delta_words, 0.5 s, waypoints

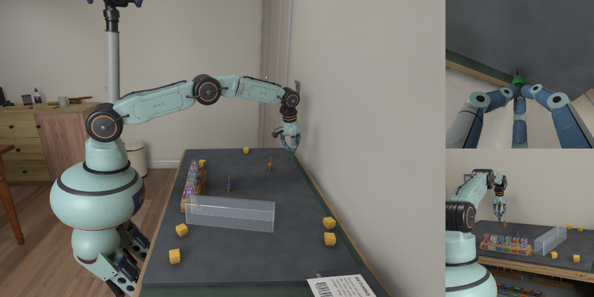R 309 460 1183, 18 97 18, -2 -18 98, 5, tips 0 -11 147, 9 5 148, -9 5 148. Base. Camera 529, -1 36 93, 100 2 0

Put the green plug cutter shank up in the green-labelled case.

R left 42 up 56 near 29 tipaway 0 close 5t500511493i486492489m514492490 B500500500
